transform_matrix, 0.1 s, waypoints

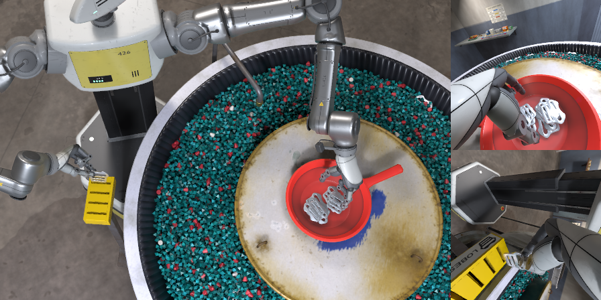R 347 -128 164, 39 67 -63, -92 24 -31, 0, tips 17 44 134, 18 58 135, 7 49 68, -11 47 60. L 581 579 251, 14 -31 -94, -90 -44 1, 56, tips 10 -1 134, 16 -101 135, 7 -47 80, -11 -44 71. Base. Camera 1007 78 1885, -35 12 -93, 20 98 5
right matrix: 0.052 -0.919 0.390 0.347 -0.703 0.244 0.668 -0.128 -0.709 -0.309 -0.634 0.164; gripper: 0.000; thumb: 0.017 0.044 0.134; index: 0.018 0.058 0.135; middle: 0.007 0.049 0.068; ring: -0.011 0.047 0.060
left matrix: 0.413 -0.899 0.143 0.581 -0.845 -0.437 -0.307 0.579 0.338 0.006 -0.941 0.251; gripper: 0.056; thumb: 0.010 -0.001 0.134; index: 0.016 -0.101 0.135; middle: 0.007 -0.047 0.080; ring: -0.011 -0.044 0.071
base: 0.000 0.000 0.000

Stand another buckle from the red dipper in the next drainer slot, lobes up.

right matrix: 0.053 -0.919 0.390 0.346 -0.705 0.243 0.666 -0.127 -0.707 -0.310 -0.635 0.163; thumb: 0.020 0.064 0.126; index: 0.022 0.037 0.126; ring: -0.011 0.046 0.060
left matrix: 0.416 -0.898 0.144 0.581 -0.844 -0.440 -0.306 0.578 0.338 0.006 -0.941 0.252; gripper: 0.057; ring: -0.011 -0.043 0.071
base: 0.001 0.000 0.000
